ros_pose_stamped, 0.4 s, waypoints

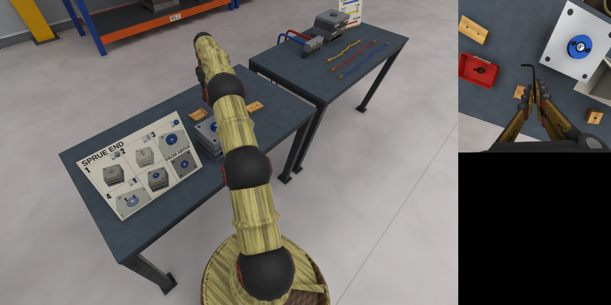R 703 -481 199, 0 0 -100, -35 94 -1, 4. Camera 30 128 909, 41 -46 -79, -75 -66 0
pose: {position: {x: 0.7030, y: -0.4807, z: 0.1987}, orientation: {x: -0.175, y: 0.984, z: -0.003, w: 0.002}}
gripper: {position: 0.0042}

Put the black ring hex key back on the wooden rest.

pose: {position: {x: 0.7452, y: -0.4834, z: 0.1787}, orientation: {x: -0.423, y: 0.904, z: -0.028, w: 0.044}}
gripper: {position: 0.0000}
